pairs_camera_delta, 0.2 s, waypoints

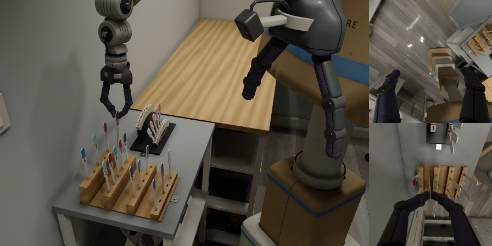R -196 -28 1051, -6 90 42, 96 16 -21, 0, tips 0 -7 145, 0 5 146. L 127 -10 447, -2 84 54, -50 -48 72, 126, tips 0 75 146, 0 -74 147. Base. Camera 770, 2 -84 -54

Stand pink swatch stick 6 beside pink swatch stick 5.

R: position x=+25 y=-24 z=+42 rotation rx=-0.7 ry=+0.2 rz=-0.4 thumb thumb_x=+0 thumb_y=+15 thumb_z=-8 index index_x=+0 index_y=-23 index_z=-13 | L: position x=+0 y=+0 z=+0 rotation rx=+0.0 ry=-0.1 rz=+0.1 | base forward=+0 left=+0 turn_left=+0.0
